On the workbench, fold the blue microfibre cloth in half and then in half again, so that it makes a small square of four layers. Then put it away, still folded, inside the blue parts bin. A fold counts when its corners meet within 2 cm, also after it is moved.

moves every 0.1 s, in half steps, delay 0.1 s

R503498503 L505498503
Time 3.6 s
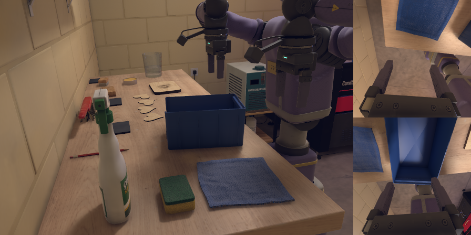C522 R527552456500600500479500598068e530513511 L559553392500600500479500598068e614514389

L505500503
L504502499502498501500
L503504495505496503500
L502508491507496503500
L504512489509496504500
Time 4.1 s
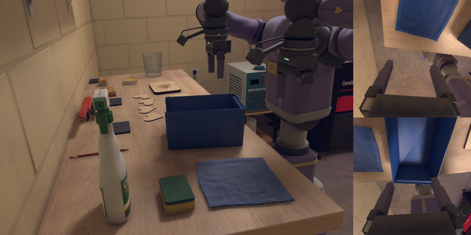C522 R527552456500600500479500598068e530513511 L559554391499600504477496597068e615516388

L503516487514494505500e503528493
L501522487516494507500e498538490
L495526489516496507500e498542490
L489530490518498506500e485542489
L484534491518500506500e483542490
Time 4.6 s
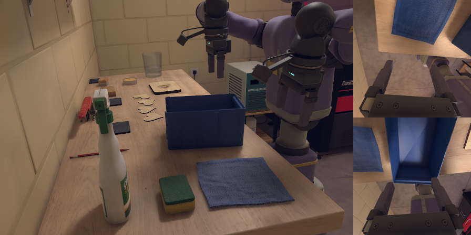C522 R527552456500600500479500598068e530513511 L557561387493598520473479594068e615524387

L478534495515502505500e473542488
L473532500513506503500e465540492
L467532501511508504500e459534493
Re503500495 L466526502509510502500e454522494
L466520502502512501500e452514495
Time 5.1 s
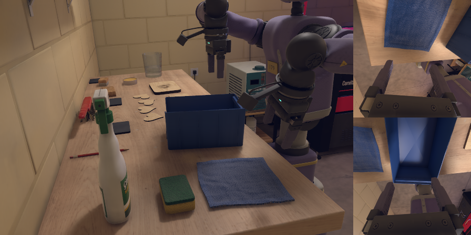C522 R527552456500600500479500598068e530513511 L550570386492594532478467592068e609532385

R503500503e503502493 L460512497496514501500e444502499
Re501506494 L465504492491514498500e447490500
Re500506492 L470492486487512497500e451482503
Re500504492 L475488481485510497500e458476506
L482482475483508498500e463472509
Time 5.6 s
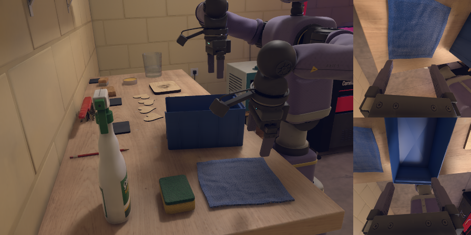C522 R527552456500600500479500598068e530513511 L540571383497596527490473596068e597531385

L488476474481504498500e469470507
L492472473482502500500e477470507
L496472474484502500500e481470508
L499476478485502499500e483474508
L500480484487500499500e483482506
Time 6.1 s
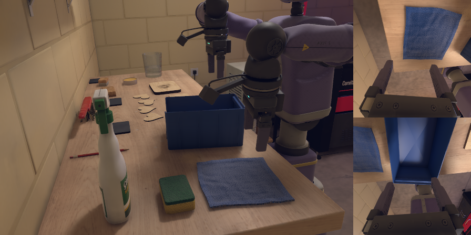C522 R527552456500600500479500598068e530513511 L536565375499599512493488599068e591523386

L502486489e485486506
L503492497496500499500e491492504
Le490496502
hold
L503498503
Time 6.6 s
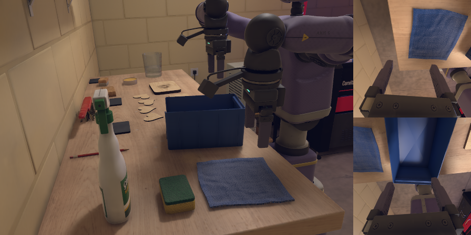C522 R527552456500600500479500598068e530513511 L536563372500600507493493600068e590520387

hold
R507500511 L503504503500500500497
R514500524 L503518505
R525502544 L503536505500500502497
R535504564 L503556505500500502497
R543506578 L505572505500498500497
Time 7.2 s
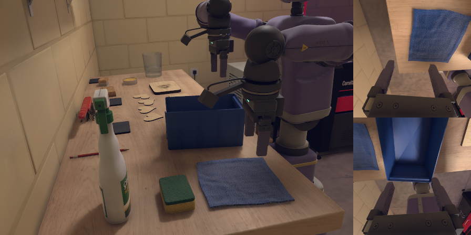C522 R531553462500600500479500598068e529513516 L536569372499600507493493600062e590522387

R549506587 L505582505500498500497
R549506589 L503584505500500500497
R546506584e510500570 L503578505500500500497
R539504571 L503562503500500502497
R531504552 L503544503499500502497
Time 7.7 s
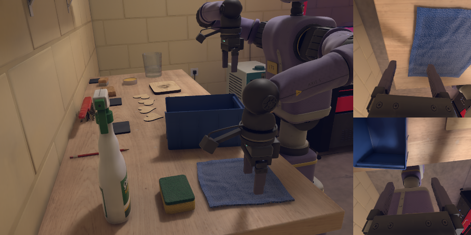C522 R543555484499600499479501598068e530513537 L536591373500600508492492599055e589529386

R520502532 L502524501498500500497
L502508501500500500497
R503498505 L502500501500500500497
L503498503500500500497
L501496504500500500497
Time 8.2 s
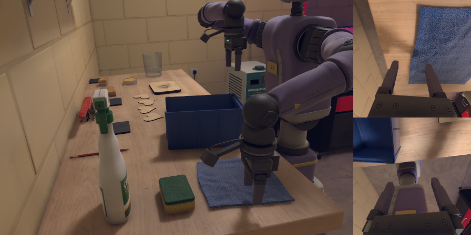C522 R546555489500600500479500598068e532514543 L536596373500600508492492599047e588531386

L501496504499500502497
L503498503498500500497
L503498503500500500497
L503498503500500500497
L503496503500500500497
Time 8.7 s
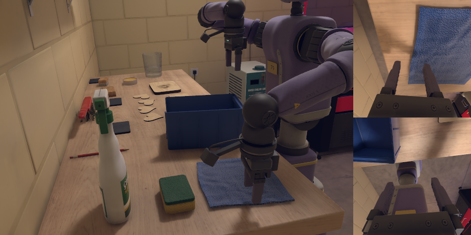C522 R546555489500600500479500598068e532514543 L536596373499600507492493599039e588531386

R503500505 L503496503500500500497
L502498501500500500497
R503498503 L503498503500500500497
L503498503500500500497
L503498503500500500497
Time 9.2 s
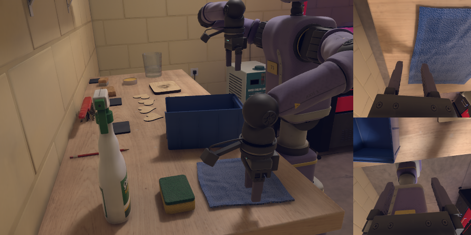C522 R547555490500600500479500598068e532514543 L536596373499600508492492599032e588531386

L503498503500500500497
L501508504
L500520502
L500524502
L500526502
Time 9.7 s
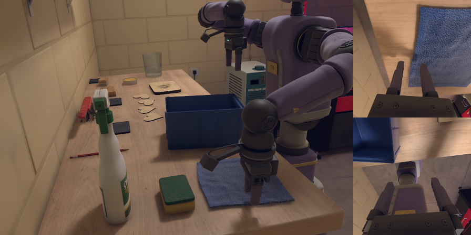C522 R546555490500600500479500598068e532514543 L536600373500600508492492599029e586532387

L501526504
L501522504
L503512503
hold
L502504501
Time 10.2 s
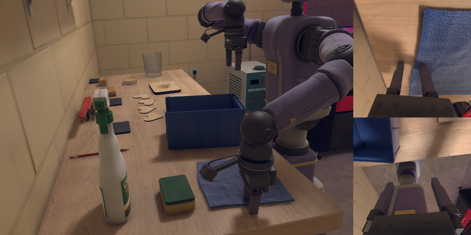C522 R547555490500600500479500598068e532514543 L536605373499600507492492599029e585534387

hold
hold
L501502506500500500497
L502502508
L502502510
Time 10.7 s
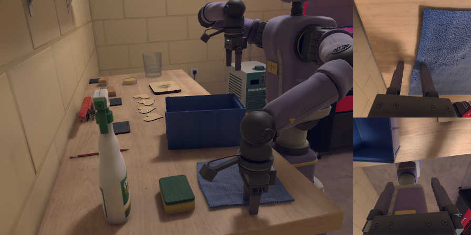C522 R547555490500600500479500598068e532514543 L536605373500600507492493599027e584534387

L503500512500500500497
L501500514
L503500512500500500497
L502500510
L502500510500500502497
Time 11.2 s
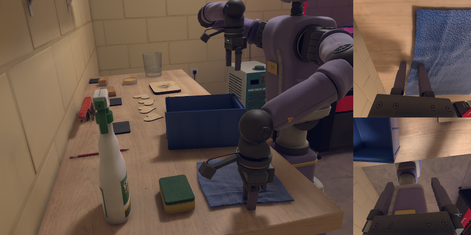C522 R547555490500600500479500598068e532514543 L535605375500600508493492599021e585534387

hold
L503500503498500500497
hold
L503502503500500500497
hold
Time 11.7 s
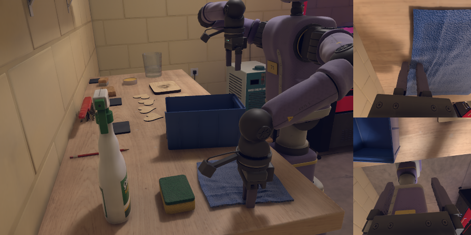C522 R547555490500600500479500598068e532514543 L535604376499600508493492599012e586534387

L502500501500500498497
hold
L502502501498498500497
hold
L503502503500500500500
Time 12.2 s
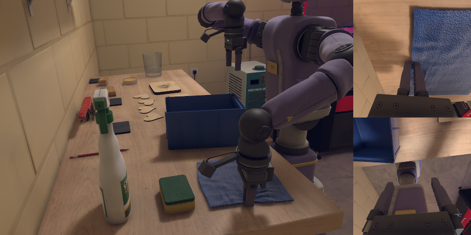C522 R547555490500600500479500598068e532514543 L535604375499600507492493599007e585534387

hold
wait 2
L503500503
L504486507
L503470514
L501450522498500500497
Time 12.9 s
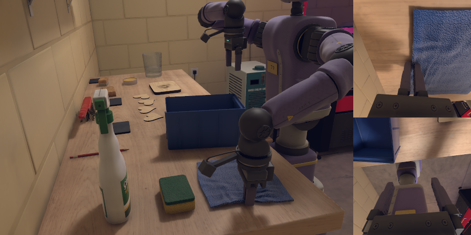C522 R546555490500600500479500598068e532514543 L535603376499600508492492599004e586533387

L501438531
L500440545496500499500
L499448556491500498500
L496456563489500498500
L496464563492500500500
